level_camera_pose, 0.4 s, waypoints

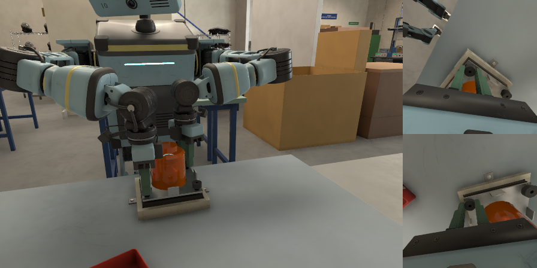R -140 330 588, 0 100 0, -24 0 97, 23. L -49 330 744, 0 100 0, 64 0 -77, 25. Base. Camera 404, 0 31 95, 100 1 0
R465582397500600500476500597023 L488583436500600500564500423025 B500500500

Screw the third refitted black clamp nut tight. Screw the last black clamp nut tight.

R465582397500600500476500597033 L488583436500600501564501423036
